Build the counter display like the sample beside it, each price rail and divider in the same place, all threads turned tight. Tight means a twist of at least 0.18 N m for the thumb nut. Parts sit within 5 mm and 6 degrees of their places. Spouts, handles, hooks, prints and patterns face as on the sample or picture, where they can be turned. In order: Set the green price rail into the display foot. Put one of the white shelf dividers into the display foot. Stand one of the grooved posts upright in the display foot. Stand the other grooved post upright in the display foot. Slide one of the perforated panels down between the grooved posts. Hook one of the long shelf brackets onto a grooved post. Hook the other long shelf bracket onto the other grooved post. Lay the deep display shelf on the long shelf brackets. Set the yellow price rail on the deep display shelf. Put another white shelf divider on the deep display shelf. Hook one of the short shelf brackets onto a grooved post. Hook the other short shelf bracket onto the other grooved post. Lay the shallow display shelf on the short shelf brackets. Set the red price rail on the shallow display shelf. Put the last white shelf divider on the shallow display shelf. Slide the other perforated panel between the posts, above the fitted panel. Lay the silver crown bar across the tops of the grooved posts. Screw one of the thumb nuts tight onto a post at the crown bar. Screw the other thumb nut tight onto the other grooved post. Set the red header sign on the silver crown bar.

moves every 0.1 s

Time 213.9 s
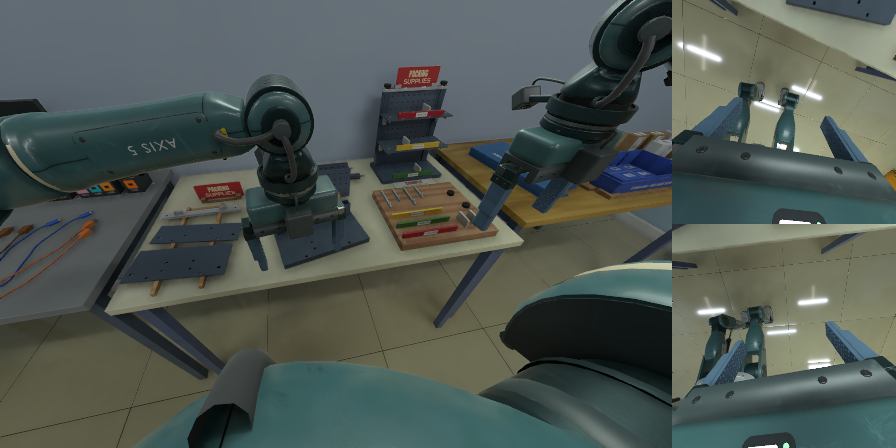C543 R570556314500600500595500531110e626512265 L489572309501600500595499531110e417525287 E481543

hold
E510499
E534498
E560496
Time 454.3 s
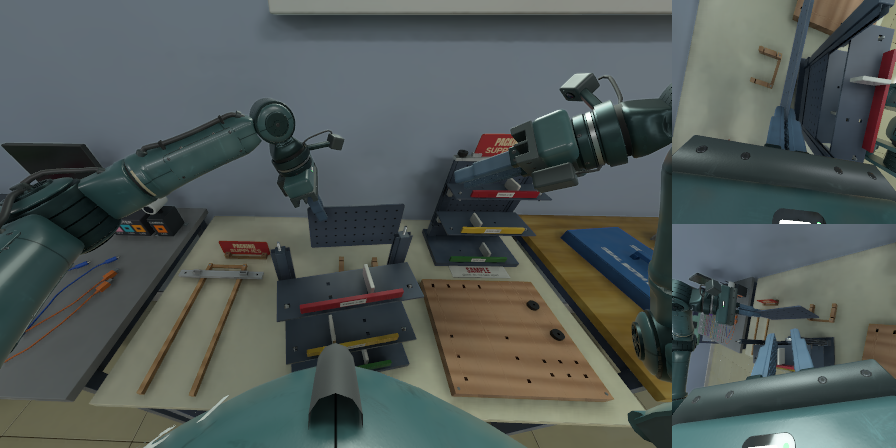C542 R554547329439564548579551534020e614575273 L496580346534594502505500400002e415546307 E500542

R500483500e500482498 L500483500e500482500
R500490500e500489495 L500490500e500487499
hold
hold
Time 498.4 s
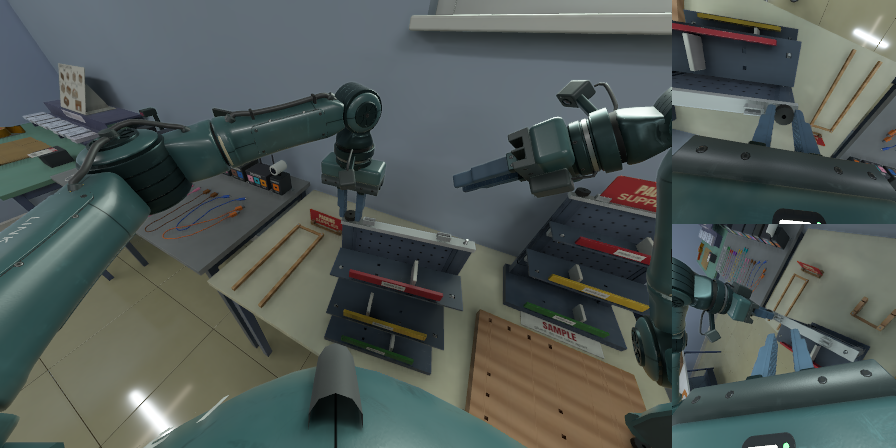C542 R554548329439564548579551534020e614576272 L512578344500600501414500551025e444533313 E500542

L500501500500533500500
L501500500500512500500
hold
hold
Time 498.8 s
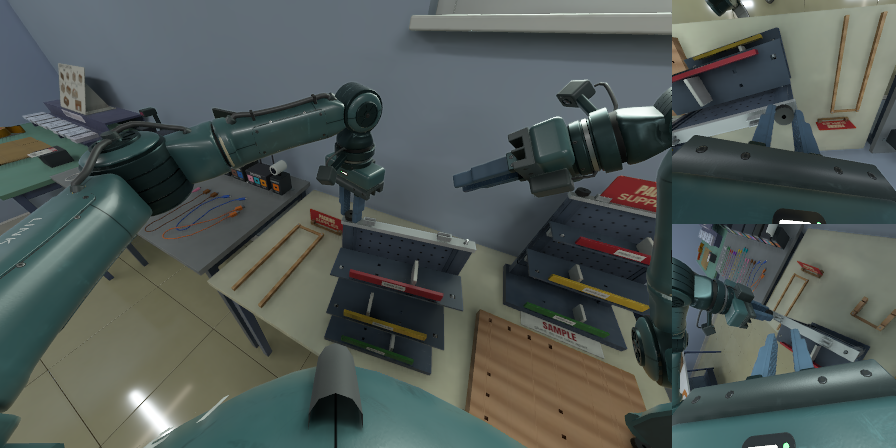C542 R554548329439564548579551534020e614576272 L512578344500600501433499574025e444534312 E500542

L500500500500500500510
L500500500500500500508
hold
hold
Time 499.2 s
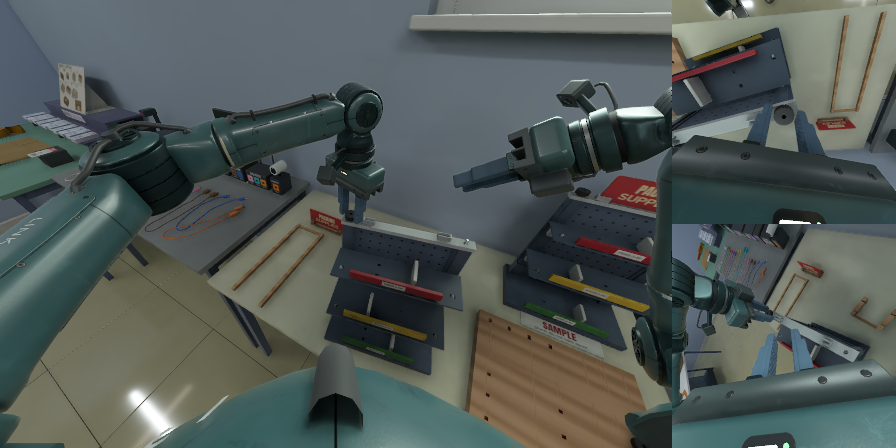C542 R554548329439564548579551534020e614576272 L512579344500600501433499575033e444534312 E500542

L500500500500496499500
L500500500500476499500
L500500500500454499500e500496500
L500500500499445499500
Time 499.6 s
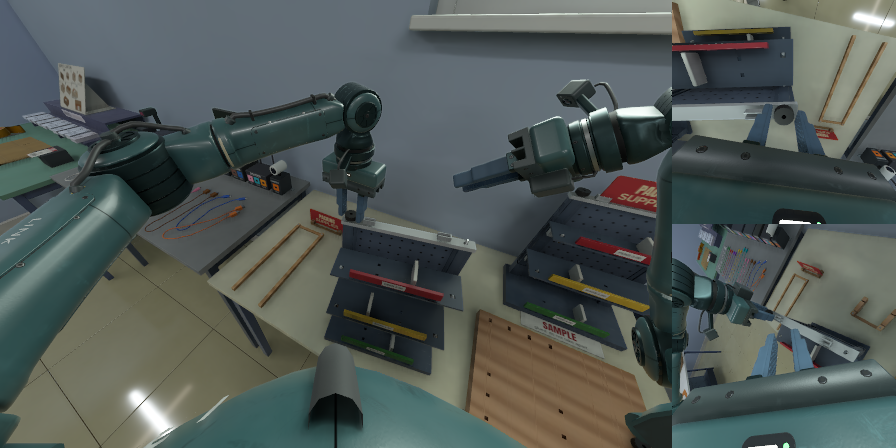C542 R554548329439564548579551534020e614576272 L512578344501600501412500547033e443533312 E500542

L500500500499443499500
L500501500499442500500
L500500500500443500500e501498500
L500500500500443499500
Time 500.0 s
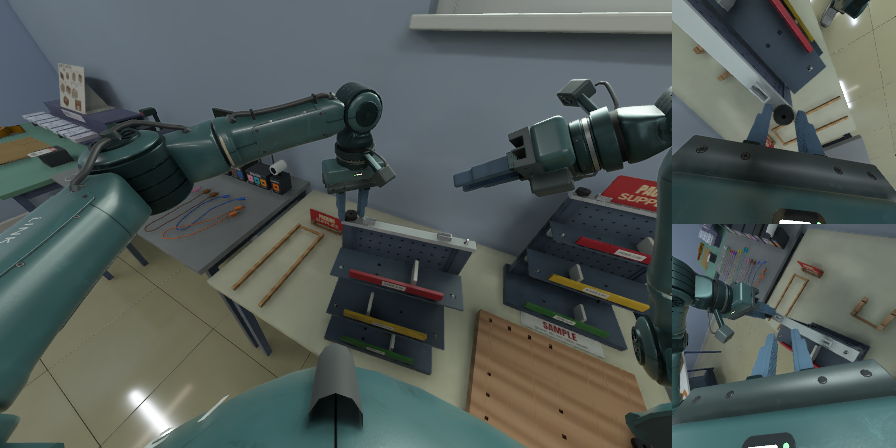C542 R554548329439564548579551534020e614576272 L512579344500600501407501464033e444533312 E500542

L499500500500443499500
L499500500499443499500e500498500
L500500500500442499500
L500500501500442500500
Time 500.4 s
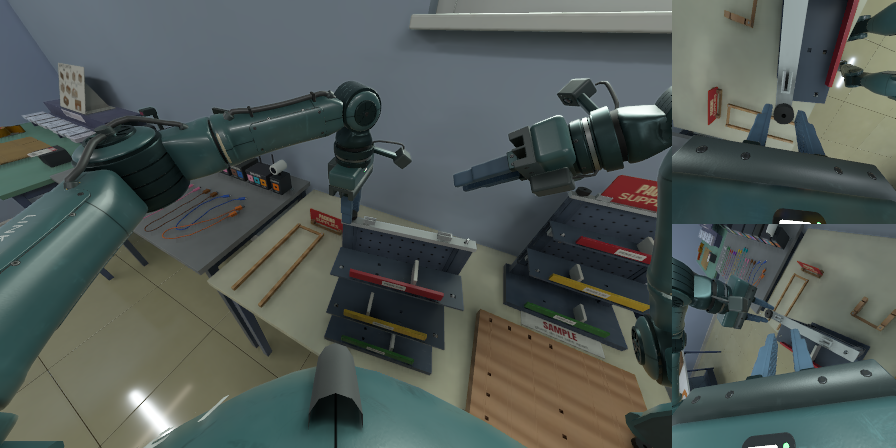C542 R554548329439564548579551534020e614576272 L512578344501600501466502406033e443532312 E500542

L500500500499443499500
L500500500499443499500e500498500
L500500500500443499500
L501500500500443499500
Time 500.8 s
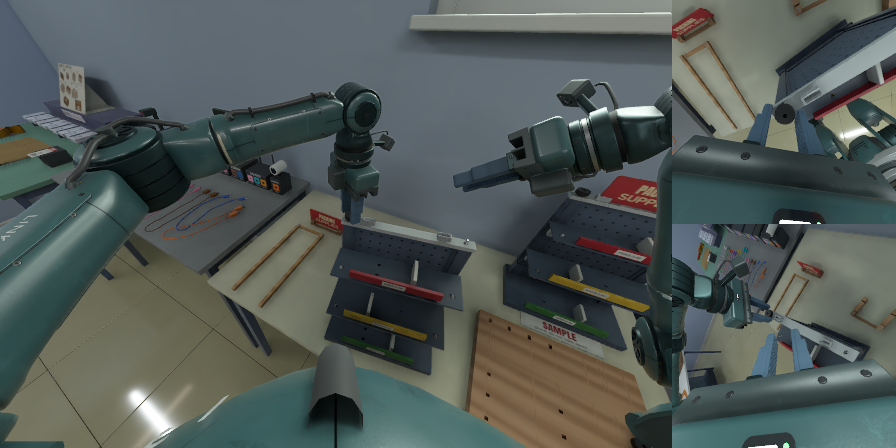C542 R554548329439564548579551534020e614576272 L512578344501600501549501413033e443532312 E500542

L500501500499443499500
L500500500499443499500e501496500
L500500500500442500500
L500500500500442499500
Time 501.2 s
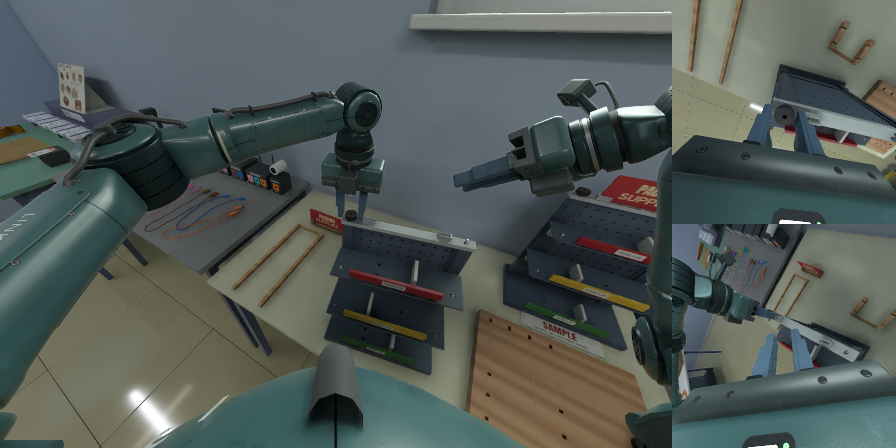C542 R554548329439564548579551534020e614576272 L512578344500600501598500481033e444532312 E500542

L500500500500443499500
L500500500499443499500e500498500
L500500500499443499500
L500499500500443499500
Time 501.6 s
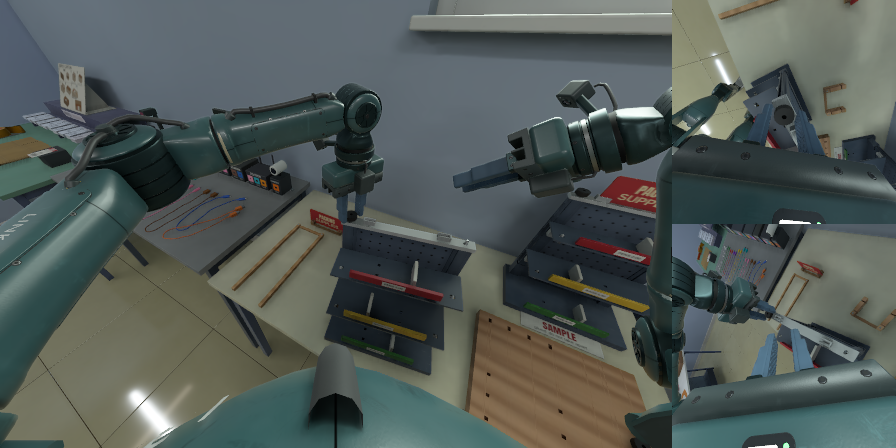C542 R554549329439564548579551534020e614577272 L512579344500600501579499561033e444532312 E500542

L500500500500442499500
L500500500500442499500e500497500
L500500500500447499488
L500500500500467500500
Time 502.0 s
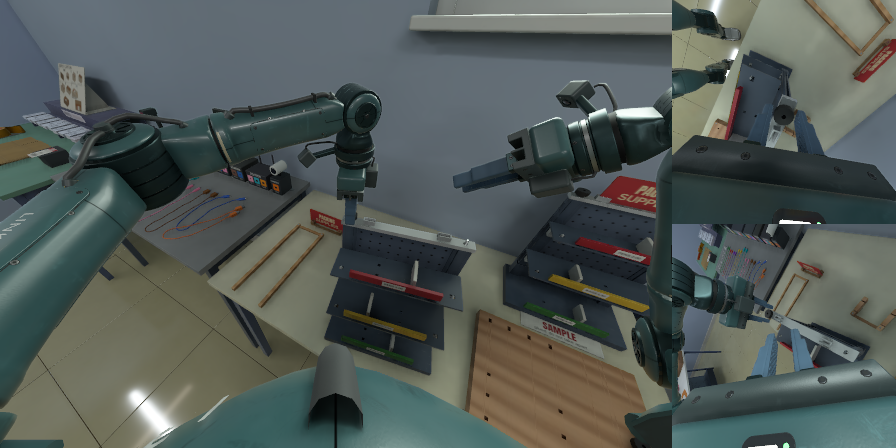C542 R554549329439564548579551534020e614577272 L512579344501600501507499600027e443531312 E500542

L500500500500488500500
hold
L500500500500504500500
L500500500500524501495
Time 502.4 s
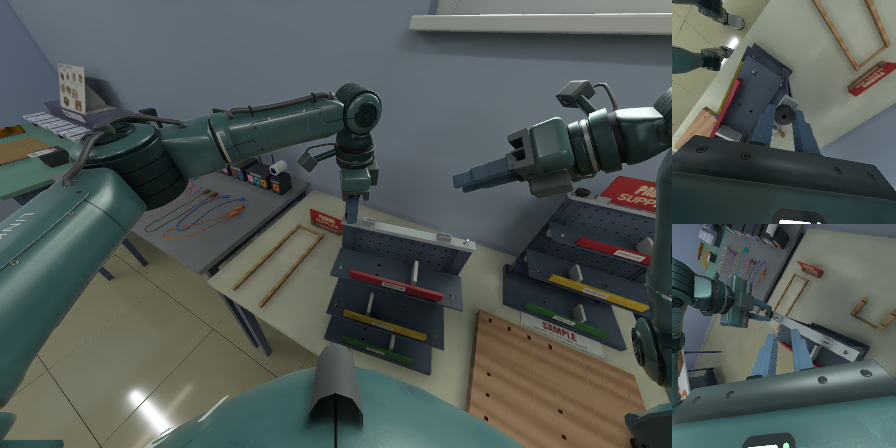C542 R554549329439564548579551534020e614577272 L512579344501600501498499600025e443531312 E500542

L500500500500545501500
L500500500500555501500e501499500
L500500500500557501500
L500500500500558501500
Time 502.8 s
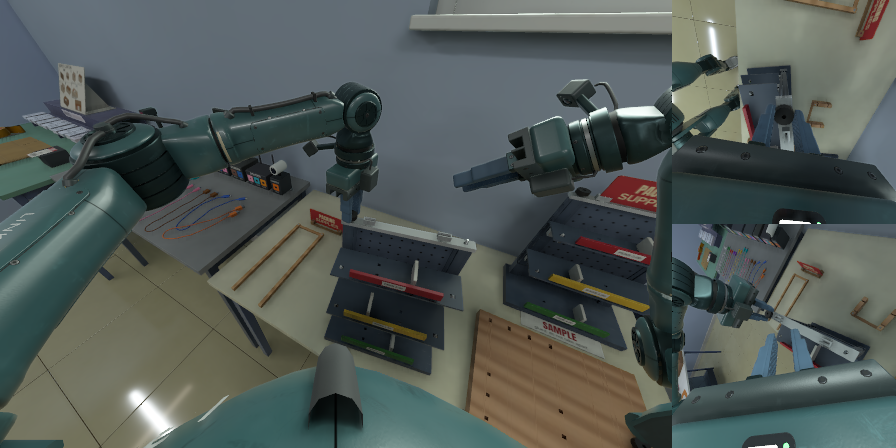C542 R554548329439564548579551534020e614576272 L512578344501600501567499574025e443532312 E500542

L500500500500558501500
L500500500501557501500e500499500
L500500500501557501500
L499500500501557501500
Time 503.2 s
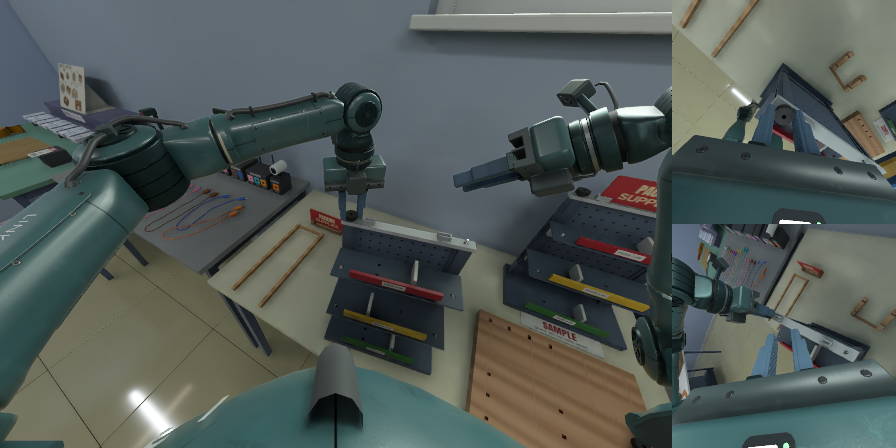C542 R554548329439564548579551534020e614576272 L512578344501600501600499497025e444532312 E500542

L500500500501557501500e500499500
L500500500501558501500
L500500500501558501500
L500500500501557501500
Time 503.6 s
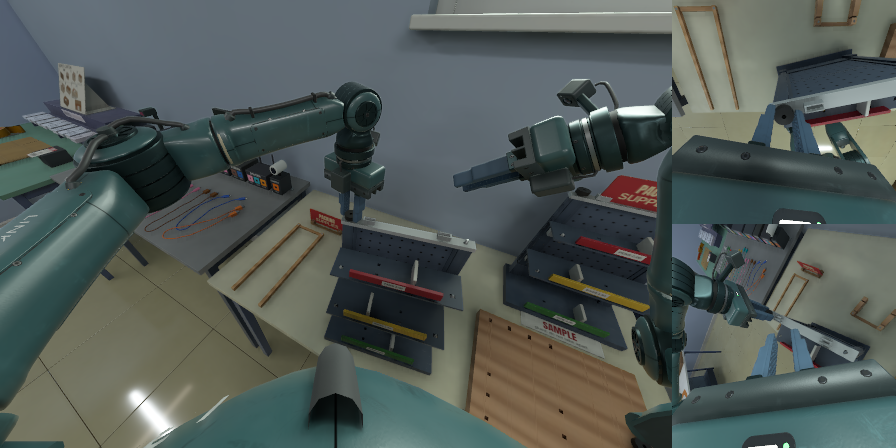C542 R554548329439564548579551534020e614576272 L512578344501600501563500422025e444533312 E500542

L500500500501557501500e500498500
L500500500501557501500
L500500500501557501500
L500500500501558501500
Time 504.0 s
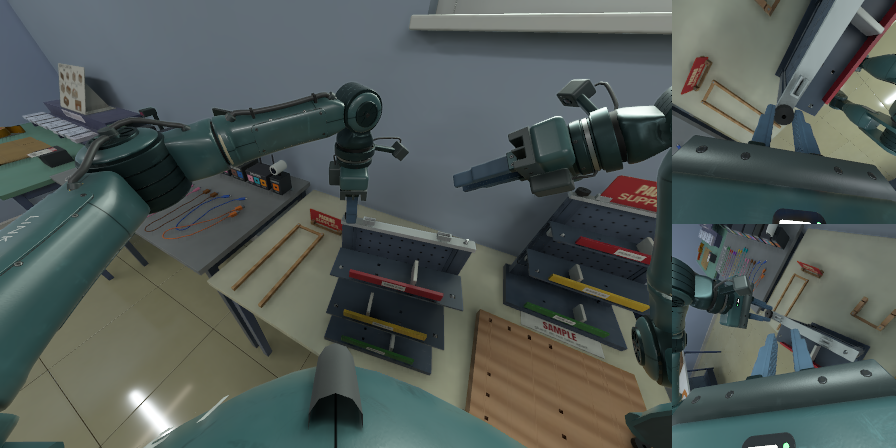C542 R554548329439564548579551534020e614576272 L512578344500600501483501401025e444533312 E500542

L500500500501558500500e498499500
L500500500500557500500
L500500500501557501500
L500500500501557500500
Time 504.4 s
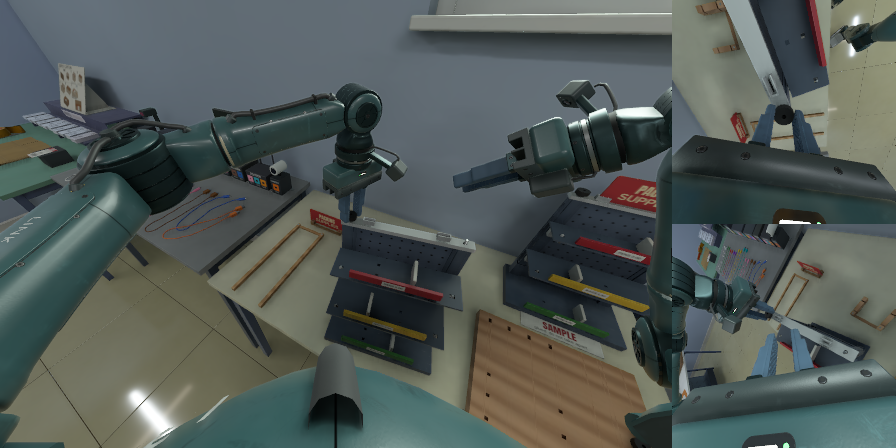C542 R554549329439564548579551534020e614576272 L512579344500600501414501449025e444533312 E500542

L500500500500557500500e499499500
L500500501500557500500
L500500500500558500500
L500500500501558500500
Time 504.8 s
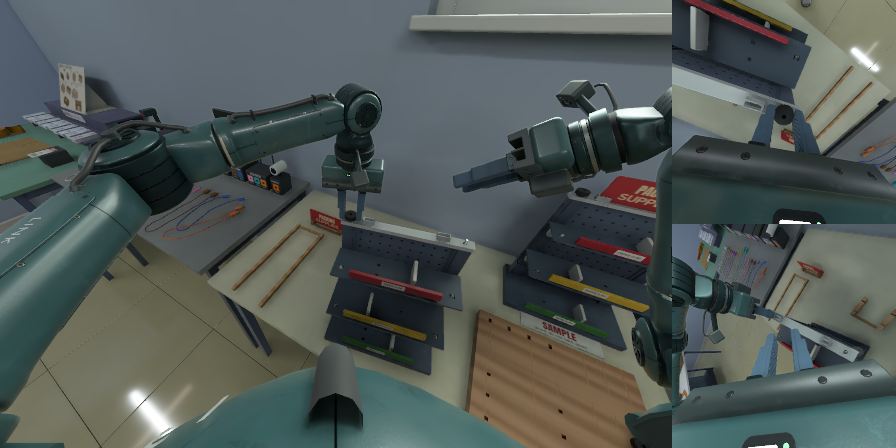C542 R554549329439564548579551534020e614576272 L512579344500600501405500532025e444534312 E500542

L500500500500554500500e499498500
L501500500500533500500
L501500500500512500500
hold
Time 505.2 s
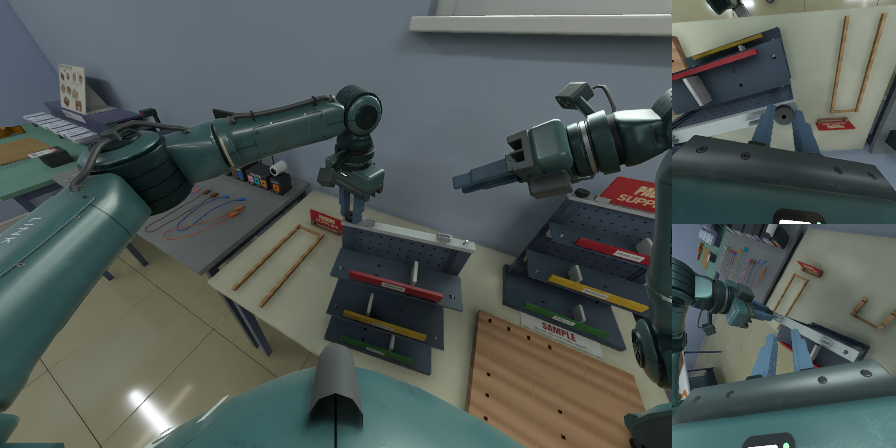C542 R554549329439564548580551534020e614577272 L512579344500600501433499574025e444533312 E500542

hold
L500500500500500500510
L500500500500500500508
hold
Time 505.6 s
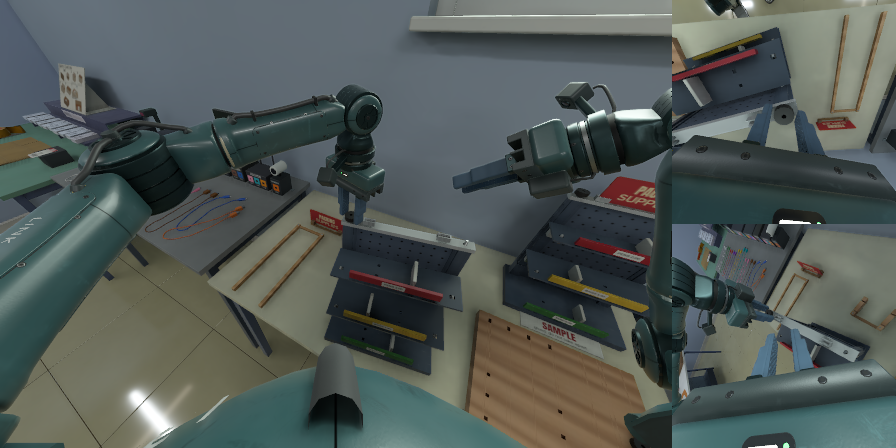C542 R554549329439564548579551534020e614577272 L512579344500600501433499575033e444533312 E500542

hold
L500500500500496499500
L500500500500476499500
L500500500500454499500
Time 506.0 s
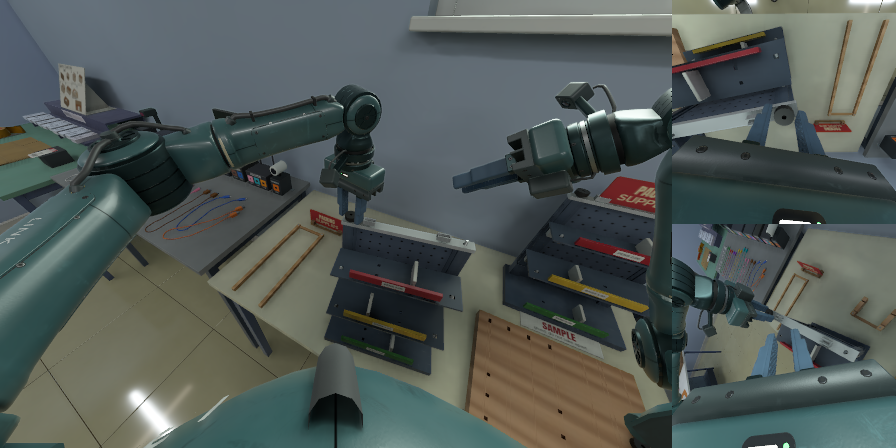C542 R554549329439564548579551534020e614577272 L512579344501600501423500564033e443534312 E500542

L500500500500444499500
L500501500499443499500e500499500
L500501500499443499500
L500500500499443500500
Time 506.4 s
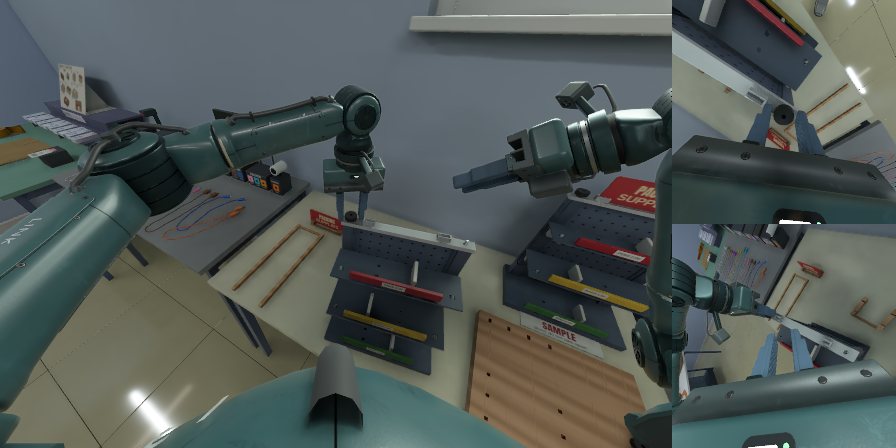C542 R554549329439564548579551534020e614577272 L512579344501600501401501485033e443534312 E500542

L500499500500443500500e502497500
L500500500500443499500
L500500500500443499500
L499500500499442499500
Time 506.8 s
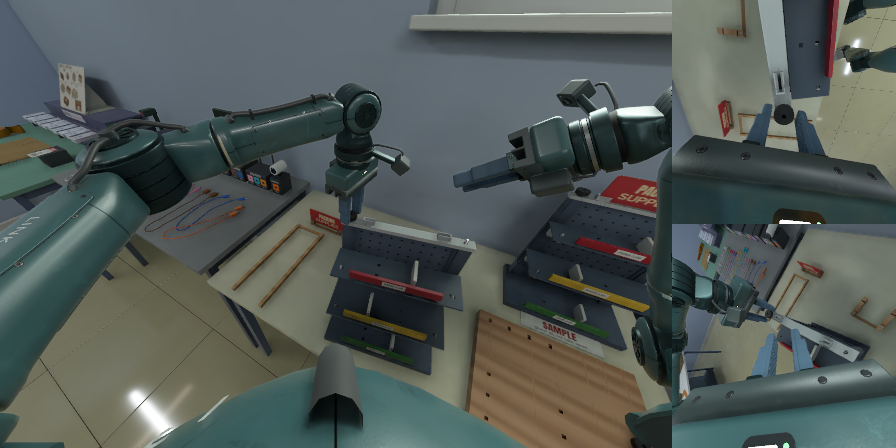C542 R554548329439564548579551534020e614576272 L512579344501600501447501415033e443533312 E500542

L500500500499442499500e500498500
L500500500500443499500
L500500500500443500500
L500500500499443499500e501497500
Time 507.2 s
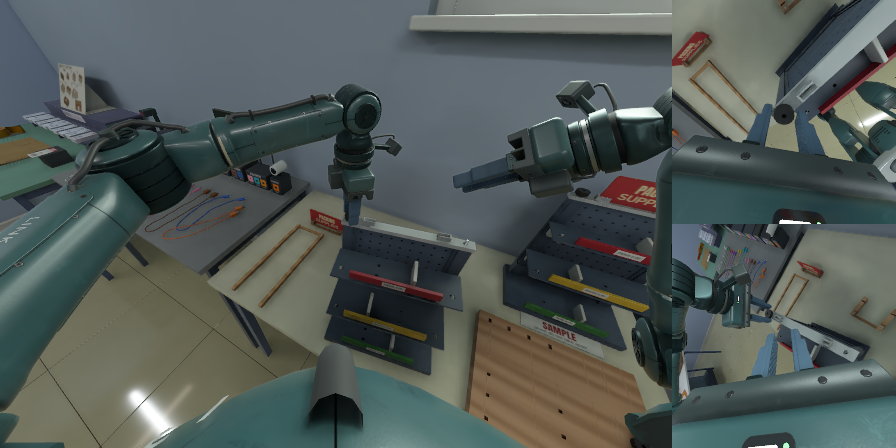C542 R554549329439564548579551534020e614577272 L512579344500600501530501404033e443533312 E500542

L500500500499443499500
L500500500500443499500
L500500500500443499500
L500500500500442499500
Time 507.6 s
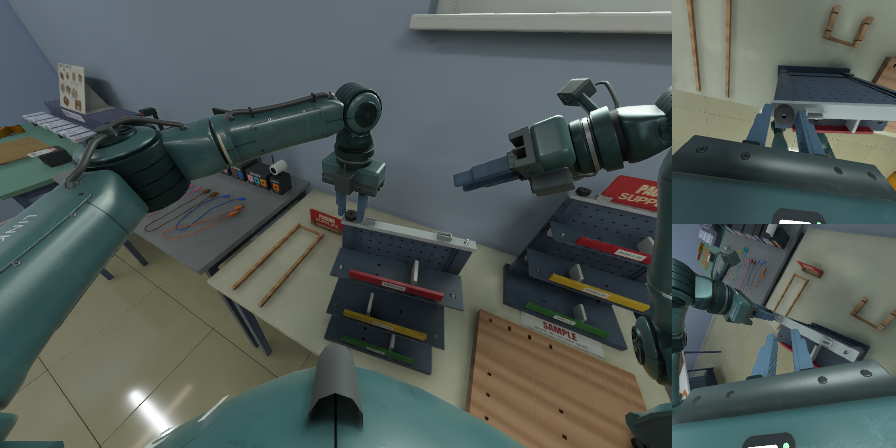C542 R554548329439564548579551534020e614576272 L512578344501600501591500460033e443532312 E500542

L500500500499442499500e500497500
L500500500499443499500
L500500500500443499500
L500501500500443499500
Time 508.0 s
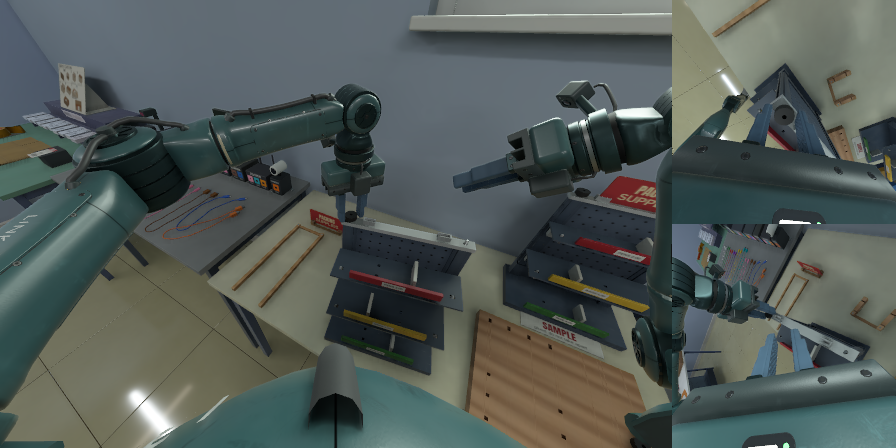C542 R554549329439564548580550534020e614577272 L512579344501600501590499543033e443532312 E500542

L500500500499443499500e501496500
L500500500499442499500
L500499500500442499500
L500500500500447500488
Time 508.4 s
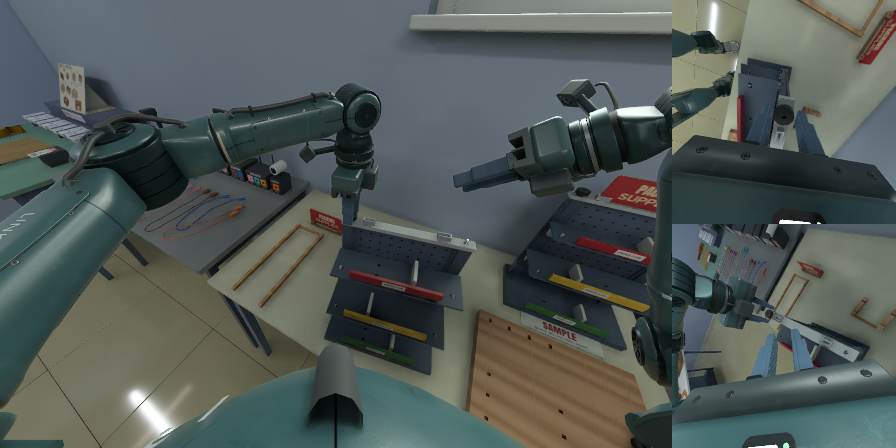C542 R554548329439564548579551534020e614576272 L512579344501600501526499597033e443531312 E500542

L500500500500467500500
L500500500500488500500
L500500500
L500500500500504500500
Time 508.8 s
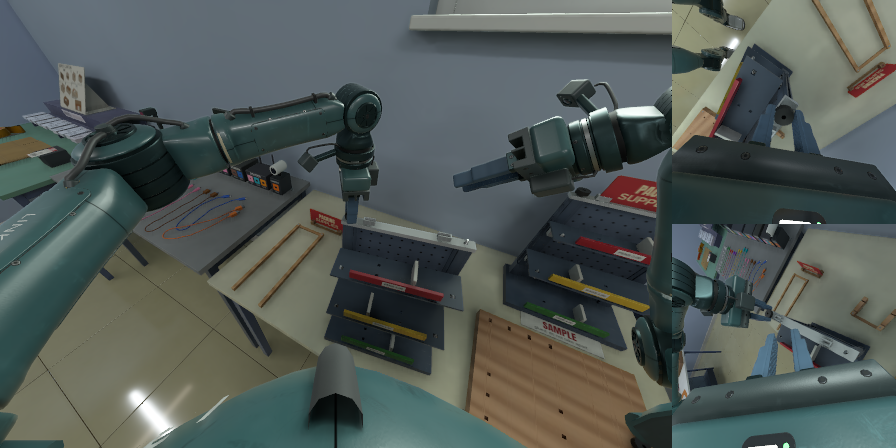C542 R554548329439564548579551534020e614576272 L512579344500600501496499600025e443532312 E500542

L500500500500524500495
L500500500500545500500e500497500
L500500500500555501500
L500500500500557501500
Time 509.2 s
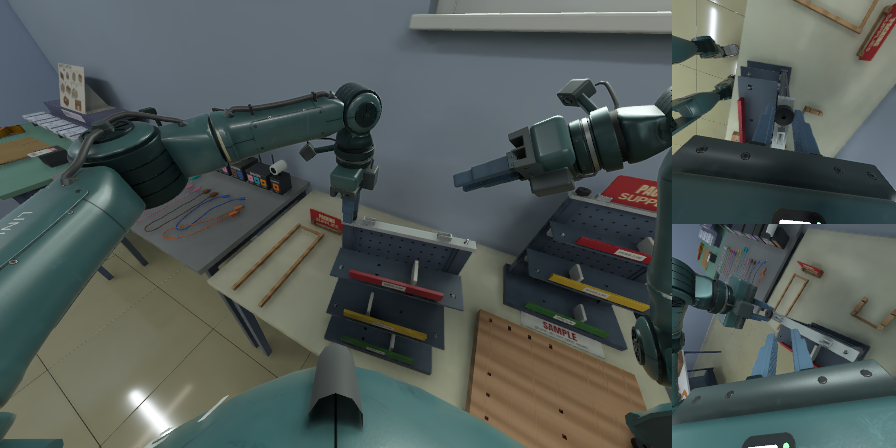C542 R554548329439564548579551534020e614576272 L512579344500600501550499587025e443531312 E500542

L500500500500558501500
L500500499500558501500
L500500499500557501500e500499500
L500500499500557501500
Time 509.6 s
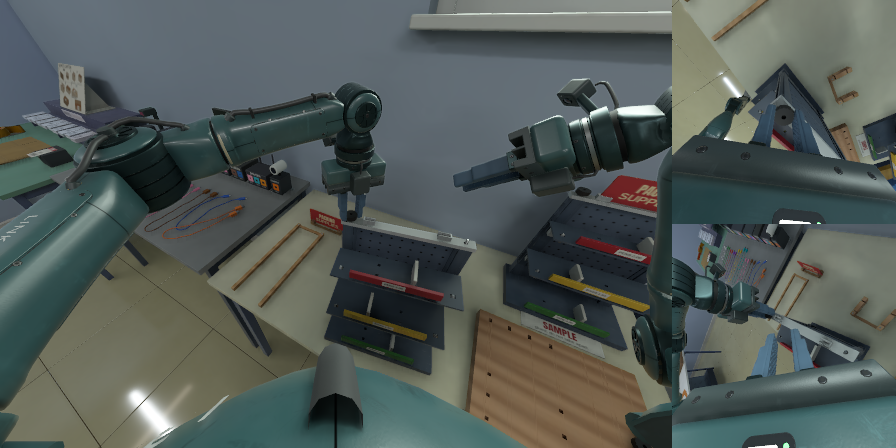C542 R554548329439564548579551534020e614576272 L512579344501600501598499519025e443532312 E500542

L500500500500557501500
L500500500500557501500
L500500500500558501500e501498500
L500500499500558501500
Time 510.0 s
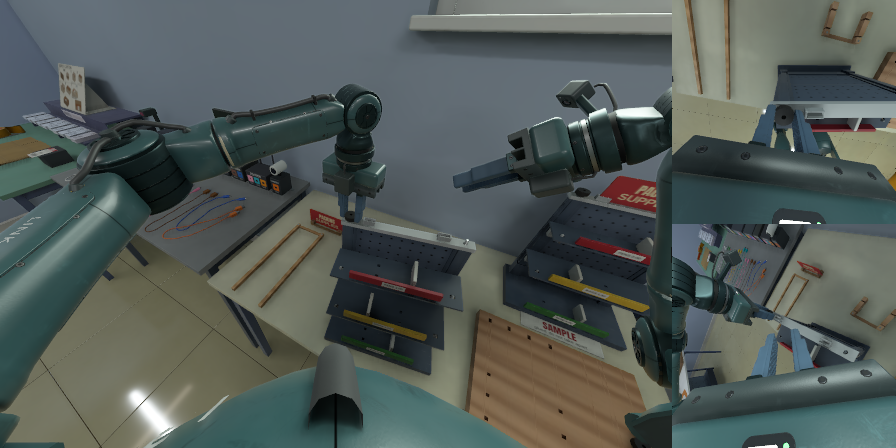C542 R554549329439564548579551534020e614577272 L512579344501600501578500438025e444533312 E500542

L499500500501557501500
L499500500501557501500
L499500500500557501500e501498500
L500500500500557501500
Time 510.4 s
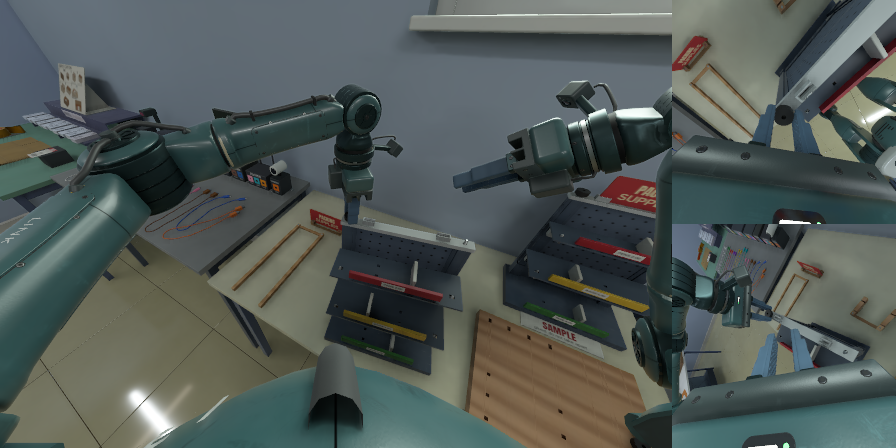C542 R554548329439564548579551534020e614576272 L512579344501600501504501400025e443533312 E500542

L500500500501558501500
L500500500501558501500
L500500500501557501500e499500500
L500500500501557501500
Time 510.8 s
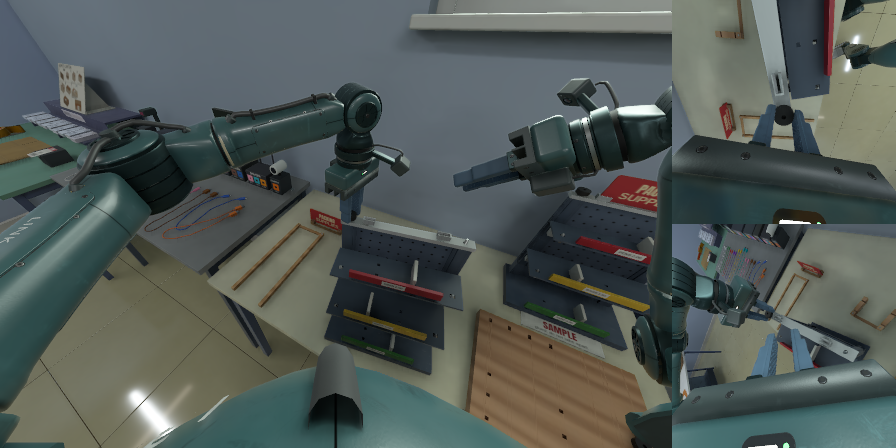C542 R554548329439564548579551534020e614576272 L512579344500600501427501432025e444533312 E500542

L500500500500557501500
L500500500500557501500e501500500
L500500500501558500500
L500500500500558500500
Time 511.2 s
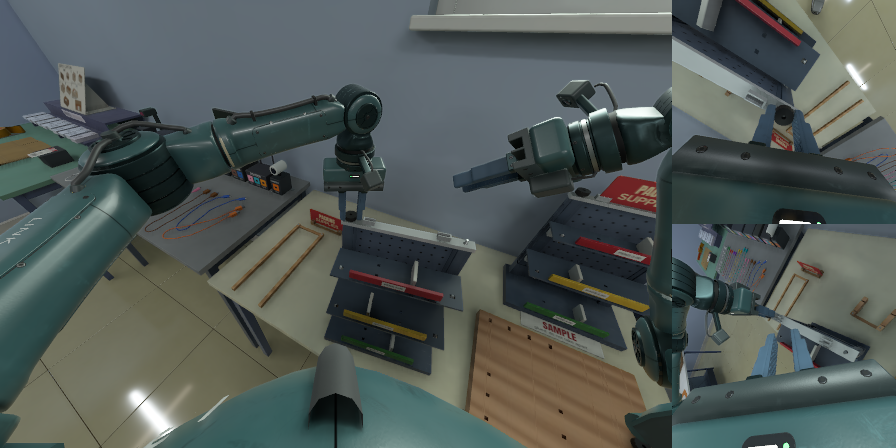C542 R554548329439564548579551534020e614576272 L512579344500600501401500511025e443534312 E500542

L500500501500557501500e499498499
L500500500501553500500
L500500500500534500500
hold
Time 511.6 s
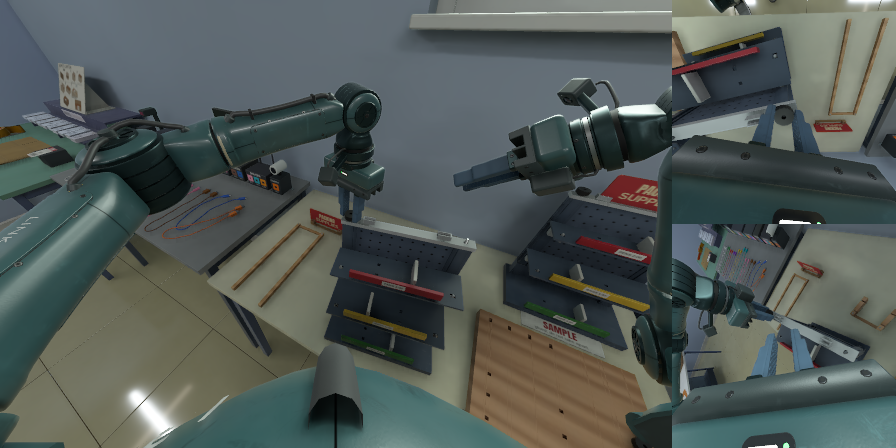C542 R554548329439564548579551534020e614576272 L512579344500600501432500573025e443533312 E500542

hold
hold
L500500500500500500510
L500500500500500500508
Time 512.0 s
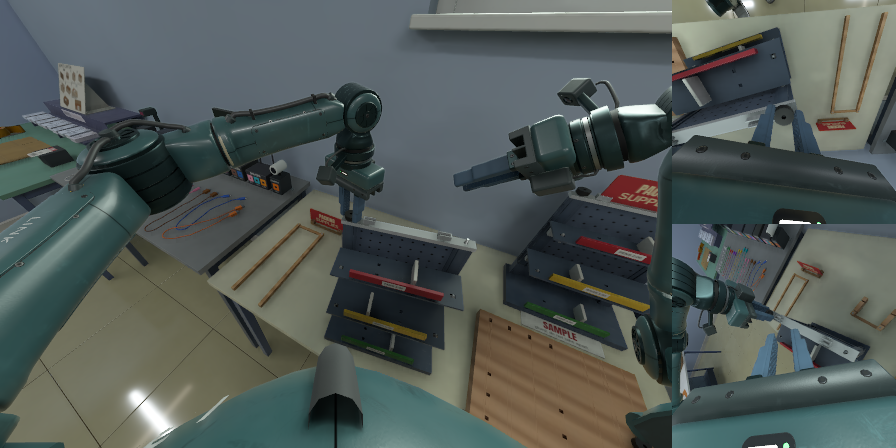C542 R554548329439564548579551534020e614576272 L512579344500600501433500574030e444533312 E500542

hold
hold
L500500500500487499500
L500500500500464499500
